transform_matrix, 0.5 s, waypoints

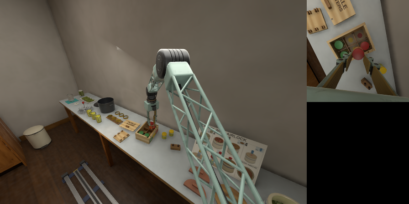R 914 224 173, -2 -1 -100, 50 -87 0, 48. Base. Head 0 27. Camera 72 210 830, 89 0 -45, 0 -100 0
matrix: 0.867 0.498 -0.023 0.914 0.498 -0.867 -0.010 0.224 -0.025 -0.003 -1.000 0.173; gripper: 0.048
base: 0.000 0.000 0.000
head: 0.000 0.466

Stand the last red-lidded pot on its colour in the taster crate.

matrix: 0.920 0.392 -0.002 0.987 0.392 -0.920 -0.001 0.272 -0.003 0.000 -1.000 0.165; gripper: 0.039
